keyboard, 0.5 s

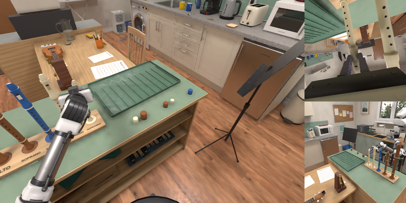R -328 419 508, -39 34 85, -91 1 -42, 20. Base. Camera 645, 0 69 73, 100 0 0

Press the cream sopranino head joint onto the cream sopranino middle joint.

> f6 x20
